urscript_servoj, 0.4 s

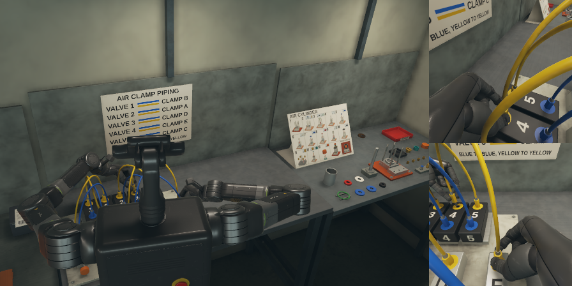R joints 66 63 -87 123 36 -37 96, 439 -132 92, 4 61 -79, 100 -5 2, 1, tips 15 36 124, 17 58 126, 7 46 62, -10 43 56, -22 42 51. L joints 68 27 -66 64 104 -57 -2, 572 47 109, -35 -48 -81, -81 58 0, 1, tips 15 -37 124, 16 -60 126, 7 -45 62, -10 -43 56, -22 -42 51. Torso joints 334. Base. Camera -730 43 1110, 83 -22 -52, -23 -97 5
servoj([1.1438, 1.1056, -1.5114, 2.1435, 0.6223, -0.6381, 1.6744]) # right
rq_move(251) # right
set_thumb([0.015, 0.036, 0.124]) # right
set_index([0.017, 0.058, 0.126]) # right
set_middle([0.007, 0.046, 0.062]) # right
set_ring([-0.010, 0.043, 0.056]) # right
set_little([-0.022, 0.042, 0.051]) # right
servoj([1.1878, 0.4752, -1.1559, 1.1167, 1.8071, -0.9914, -0.0296]) # left
rq_move(253) # left
set_thumb([0.015, -0.037, 0.124]) # left
set_index([0.016, -0.060, 0.126]) # left
set_middle([0.007, -0.045, 0.062]) # left
set_ring([-0.010, -0.043, 0.056]) # left
set_little([-0.022, -0.042, 0.051]) # left
set_torso([0.334])
set_base([0.000, 0.000, 0.0000])

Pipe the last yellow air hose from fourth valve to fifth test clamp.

servoj([1.1439, 1.1033, -1.5109, 2.1426, 0.6218, -0.6400, 1.6751]) # right
rq_move(255) # right
set_thumb([0.018, 0.052, 0.118]) # right
set_index([0.019, 0.043, 0.120]) # right
set_ring([-0.011, 0.044, 0.055]) # right
set_little([-0.021, 0.041, 0.051]) # right
servoj([1.1786, 0.4935, -1.1575, 1.1536, 1.7893, -0.9572, 0.0118]) # left
rq_move(255) # left
set_thumb([0.016, -0.054, 0.118]) # left
set_index([0.019, -0.043, 0.120]) # left
set_middle([0.007, -0.045, 0.061]) # left
